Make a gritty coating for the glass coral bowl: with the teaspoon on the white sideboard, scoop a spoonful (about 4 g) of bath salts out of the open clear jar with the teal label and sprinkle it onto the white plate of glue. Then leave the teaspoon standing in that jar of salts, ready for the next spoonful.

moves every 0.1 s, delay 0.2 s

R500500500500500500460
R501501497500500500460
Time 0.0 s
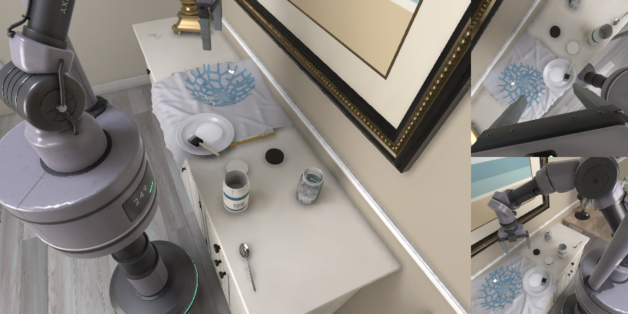C550 R486618469500600500477500403110e441522409

R502502491500501500460
R504505481500503500500
R506508470500505500460
R508510460500507500460
R509512453499507500500
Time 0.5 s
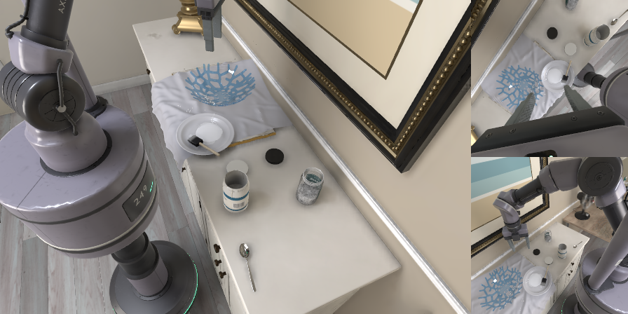C550 R487620463500600500474500403070e441521407

R509514451499508500500
R510515450499508500500
R510516450499508500500
R510516450499508500500
R510516450499508500500
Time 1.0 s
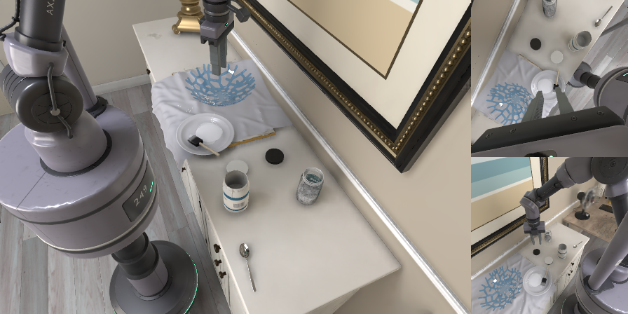C550 R492627438500600501461501408030e441516395

R510517450499508499500
R510518450499508499500
R510519450499508500500
R510520451499508500500
R510520451498509500500
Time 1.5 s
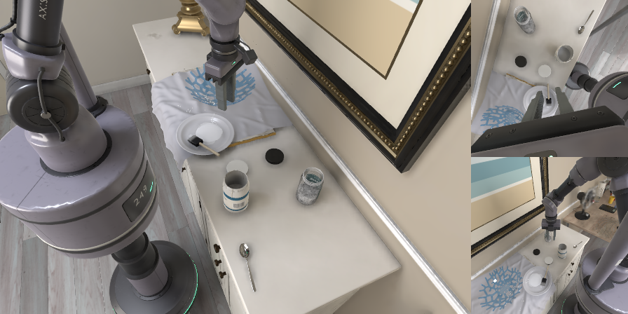C550 R498637410500600501447501415030e444514385

R510520451498509500500
R510521452499508499500
R510523452499508499500
R510524452498509500500
R510524453498509500500
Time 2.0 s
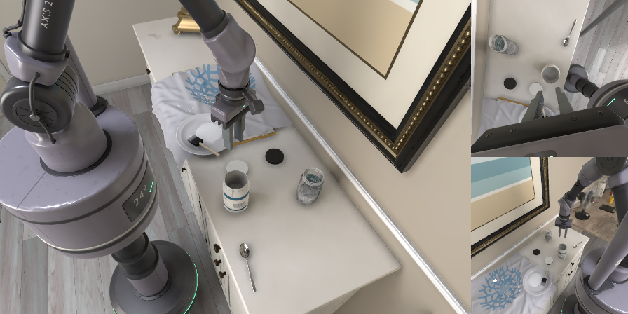C550 R503648384500600501434501424030e453517376

R510525453499509499500
R510526454499509499500
R510527454499509499500
R509529455499510500500
R509530456498510500500
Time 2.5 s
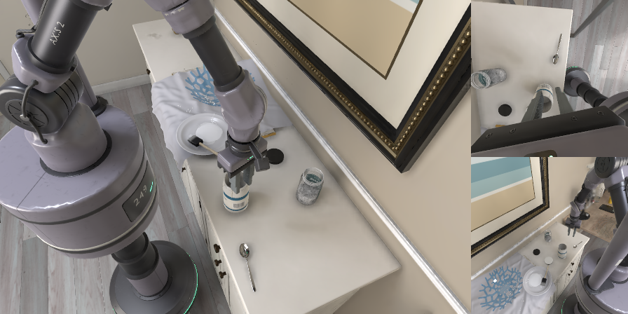C550 R508662359500600501423500437030e465525364

R509531457498510499500
R509533458499510499500
R509535460499511499500
R509537461499511499500
R508539463499512500500
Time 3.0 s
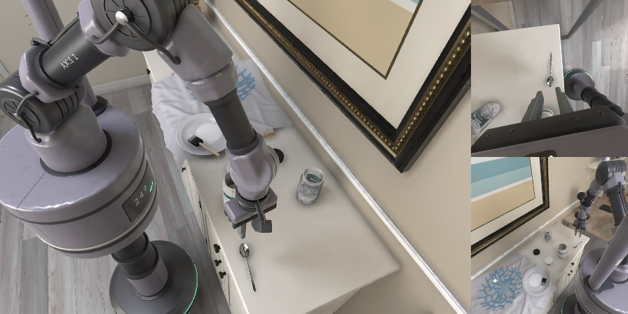C550 R513679336499600501412500453030e476539348

R507541466499512500500
R507540471498510499500
R506538476498508499500
R504530484499505499500
R502520490
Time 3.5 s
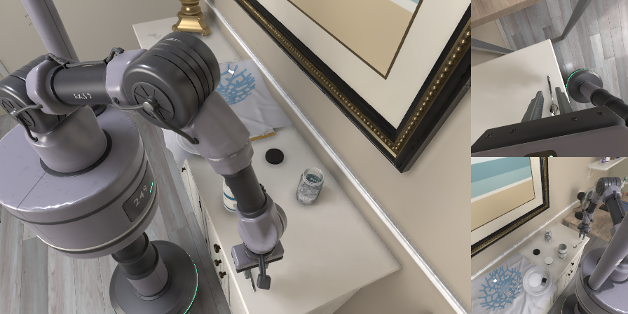C550 R516700318499600501404499472030e483559334

R501510495
R501504498
hold
hold
R500501500
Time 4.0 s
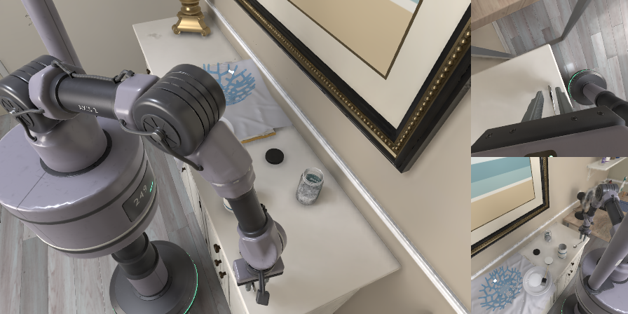C550 R517707314500600500403500474030e485568330

R499505501500501500500
R499509501
R499513501
R498515501500501500500
R499513501
R500511501
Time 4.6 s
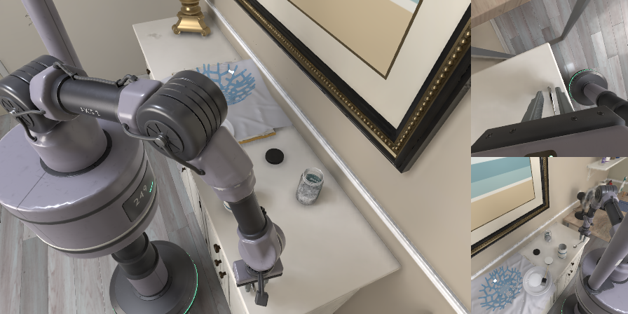C550 R517711314500600500403500475030e485572330

R500509500
R500508500
hold
R500506500
hold
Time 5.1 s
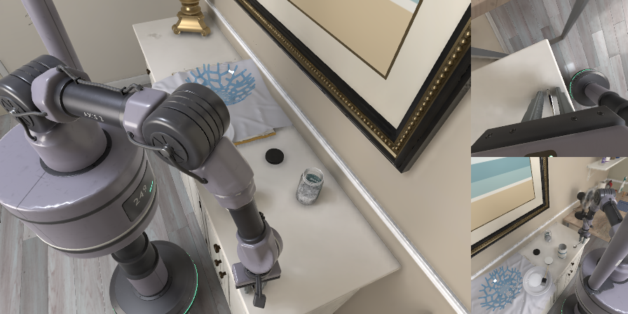C550 R517716315500600500403500476030e486576330

hold
R500503500
R500501500500500500470
hold
hold
hold
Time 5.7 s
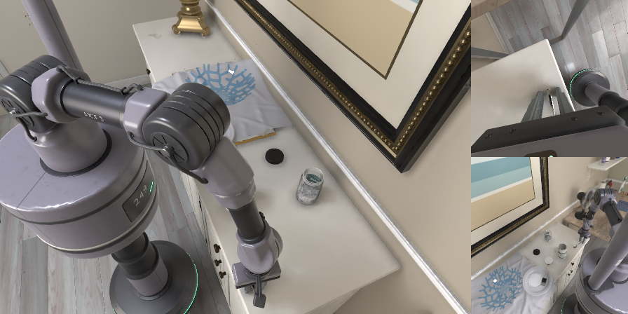C550 R517716315500600500403500476030e486576330

hold
hold
hold
hold
R500495500
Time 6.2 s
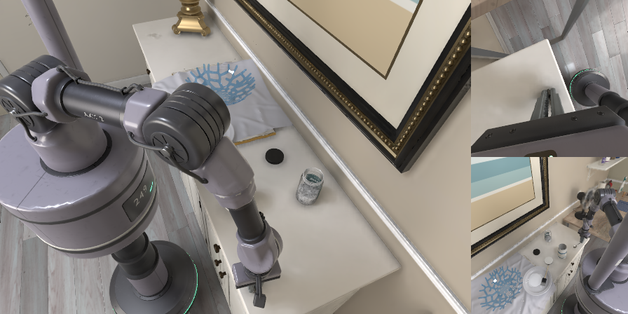C550 R517716315500600500403500476008e486576330

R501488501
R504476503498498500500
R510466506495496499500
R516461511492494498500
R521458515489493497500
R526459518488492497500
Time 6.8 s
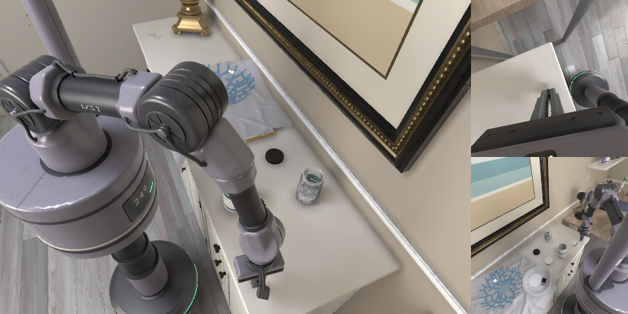C550 R519706316502600496404500473008e486567333

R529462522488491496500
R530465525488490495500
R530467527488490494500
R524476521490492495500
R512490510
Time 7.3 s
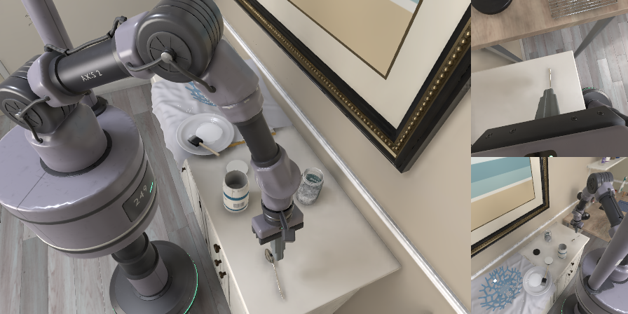C550 R533685327511596476409500458000e485551352

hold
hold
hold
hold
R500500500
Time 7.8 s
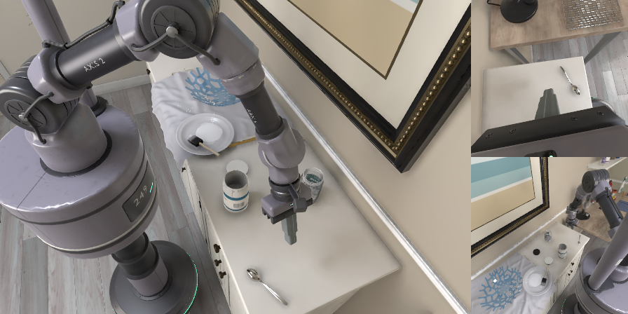C550 R539679332517593468412500452000e484548359

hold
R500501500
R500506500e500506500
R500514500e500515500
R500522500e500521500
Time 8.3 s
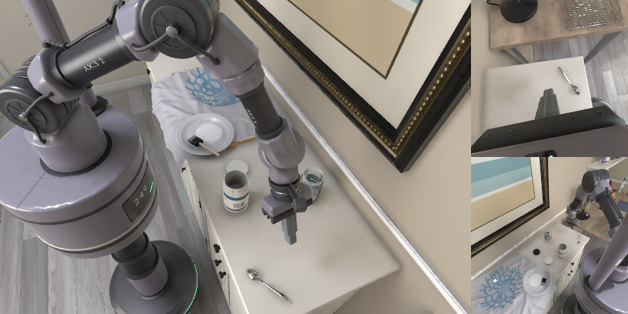C550 R539679332517593468412500452000e484548359

R500526500e502524500
R500523500e501522500
R500521500e500521500
R500519500e499520500
R500515500e497516500
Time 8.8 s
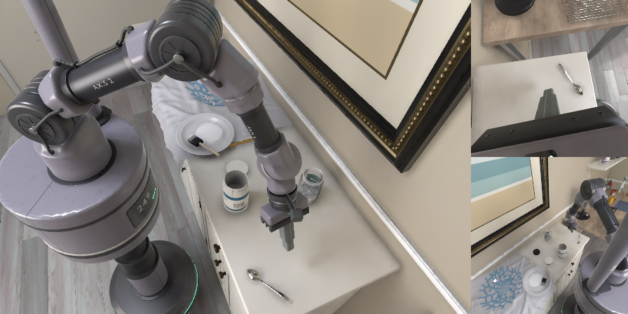C550 R539690332517593468412500452000e485559359

hold
hold
hold
hold
hold
